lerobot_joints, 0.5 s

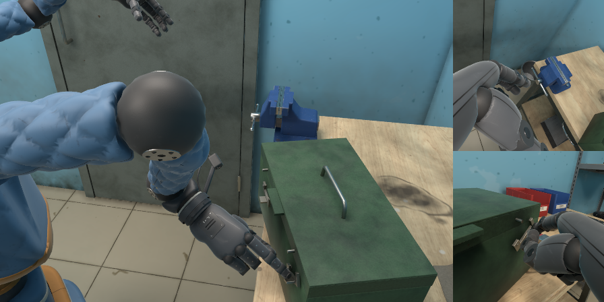R joints -57 136 19 127 -134 98 17, 434 -469 101, 51 -37 -78, -19 -93 32, 0, tips 36 78 94, 29 108 121, 6 40 65, -13 38 60. L joints 88 38 -51 113 -109 90 -59, 523 92 369, 13 -78 -61, -81 -44 39, 96, tips 17 13 122, 29 -106 124, 6 -107 125, -18 -107 121. Torso joints 392. Camera 124 -799 650, 47 67 -57, 82 -57 0
{"right_j1.pos": -56.8, "right_j2.pos": 135.7, "right_j3.pos": 19.1, "right_j4.pos": 127.1, "right_j5.pos": -133.5, "right_j6.pos": 98.1, "right_j7.pos": 16.9, "right_grip.pos": 0, "right_thumb_x.pos": 35.6, "right_thumb_y.pos": 77.7, "right_thumb_z.pos": 94.3, "right_index_x.pos": 29.3, "right_index_y.pos": 107.9, "right_index_z.pos": 121.5, "right_middle_x.pos": 5.6, "right_middle_y.pos": 40.3, "right_middle_z.pos": 64.8, "right_ring_x.pos": -13.0, "right_ring_y.pos": 37.8, "right_ring_z.pos": 59.5, "left_j1.pos": 87.9, "left_j2.pos": 38.4, "left_j3.pos": -50.8, "left_j4.pos": 113.1, "left_j5.pos": -108.9, "left_j6.pos": 90.1, "left_j7.pos": -58.8, "left_grip.pos": 100, "left_thumb_x.pos": 16.8, "left_thumb_y.pos": 12.6, "left_thumb_z.pos": 122.0, "left_index_x.pos": 29.1, "left_index_y.pos": -105.9, "left_index_z.pos": 123.5, "left_middle_x.pos": 5.6, "left_middle_y.pos": -106.9, "left_middle_z.pos": 124.6, "left_ring_x.pos": -18.0, "left_ring_y.pos": -107.0, "left_ring_z.pos": 121.0, "t1.pos": 392.1}

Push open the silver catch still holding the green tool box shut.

{"right_j1.pos": -62.4, "right_j2.pos": 136.7, "right_j3.pos": 19.3, "right_j4.pos": 123.9, "right_j5.pos": -135.2, "right_j6.pos": 96.6, "right_j7.pos": 19.9, "right_grip.pos": 0, "right_thumb_x.pos": 35.6, "right_thumb_y.pos": 77.9, "right_thumb_z.pos": 95.1, "right_index_x.pos": 29.9, "right_index_y.pos": 114.9, "right_index_z.pos": 118.2, "right_middle_x.pos": 5.6, "right_middle_y.pos": 40.4, "right_middle_z.pos": 64.9, "right_ring_x.pos": -12.8, "right_ring_y.pos": 37.9, "right_ring_z.pos": 59.6, "left_j1.pos": 88.0, "left_j2.pos": 38.4, "left_j3.pos": -50.8, "left_j4.pos": 113.0, "left_j5.pos": -108.9, "left_j6.pos": 90.1, "left_j7.pos": -58.8, "left_grip.pos": 100, "left_thumb_x.pos": 16.8, "left_thumb_y.pos": 12.6, "left_thumb_z.pos": 122.0, "left_index_x.pos": 29.1, "left_index_y.pos": -105.9, "left_index_z.pos": 123.5, "left_middle_x.pos": 5.6, "left_middle_y.pos": -106.9, "left_middle_z.pos": 124.6, "left_ring_x.pos": -18.0, "left_ring_y.pos": -107.0, "left_ring_z.pos": 121.0, "t1.pos": 391.9}
